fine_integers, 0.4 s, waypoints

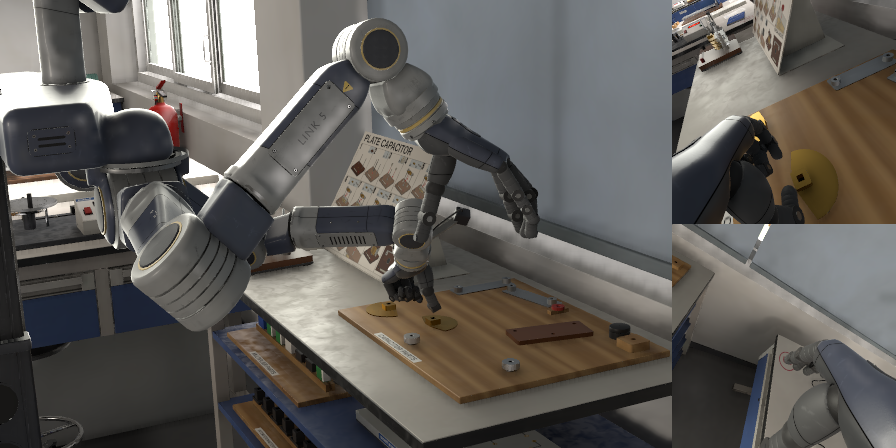R 401 -493 359, 0 0 -100, 97 -26 0, 96, tips 15 -12 123, 21 106 124, 4 106 125, -13 107 122, -28 104 102. L 648 107 46, 31 0 -95, 0 -100 -1, 19, tips 17 -23 107, 17 -71 108, 6 -43 74, -10 -40 66, -21 -39 59. Base. Camera -171 -1481 651, 37 90 -24, 92 -39 -5
40091,-49256,35862,24916,19127,-32,9600,1496,-1207,12305,2111,10567,12423,396,10634,12532,-1254,10670,12162,-2814,10437,10222,64767,10705,4578,-30987,88,-4883,1929,1713,-2292,10689,1696,-7094,10797,612,-4349,7404,-961,-4005,6577,-2138,-3936,5923,0,0,0

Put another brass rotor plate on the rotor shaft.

40090,-49154,35912,24904,19124,-41,9600,1492,-1200,12307,2112,10562,12425,393,10631,12533,-1256,10666,12164,-2815,10434,10224,66225,10498,1121,-30994,99,-4878,1886,1709,-2298,10687,1691,-7086,10799,614,-4319,7384,-963,-4009,6591,-2123,-3936,5925,14,-15,1
